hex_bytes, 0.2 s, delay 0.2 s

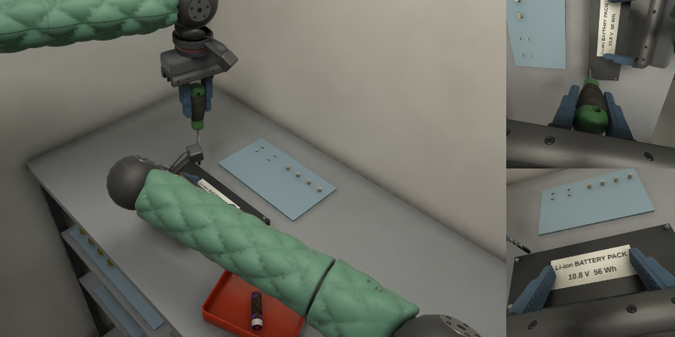R -62 642 633, 53 65 54, 71 0 -70, 100. L -91 492 722, 0 100 0, -82 0 -57, 32. Base. Camera 698, 2 67 74, 100 -4 0

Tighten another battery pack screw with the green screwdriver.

80180380280080080017090684D8007FD7FF33AFF4800800800
